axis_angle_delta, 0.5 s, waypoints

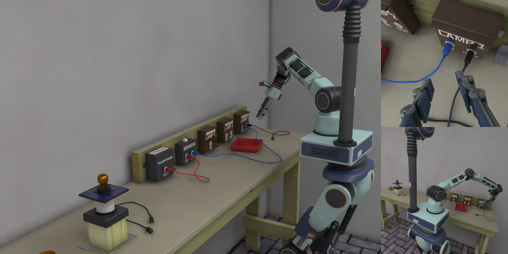R 581 -362 120, 36 32 -88, 68 -74 0, 41. Base. Camera -619 1778 704, 61 -75 -26, -78 -62 -3

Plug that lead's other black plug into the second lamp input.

position: -6.0 1.7 -0.9; rotation: -0.03 0.02 1.00 33.8
